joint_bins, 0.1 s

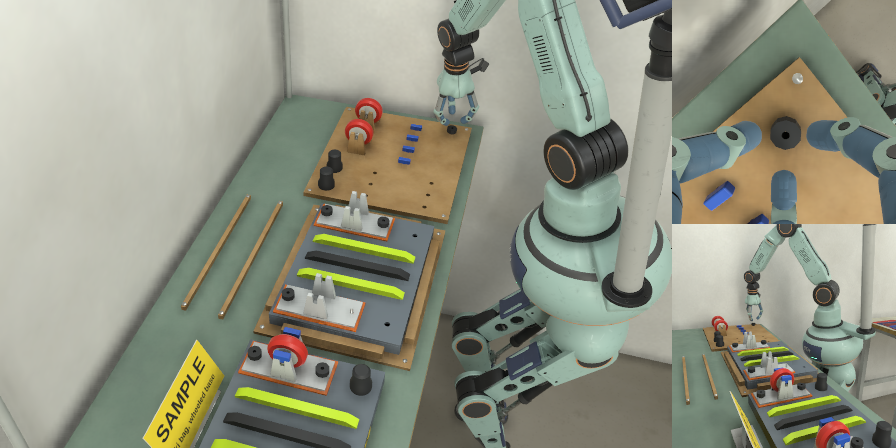R joints 59 22 118 1 33 -157, 178 -393 53, -9 -11 -99, -14 99 -9, 34, tips 0 -25 146, 22 13 146, -21 12 147. Torso joints 234. Base. Camera 384 1141 1074, 5 -73 -68, -100 -7 1

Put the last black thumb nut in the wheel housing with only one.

128 128 129 128 127 128 62 128 128 128 128 128 128 128 128 128 128 128 128 128
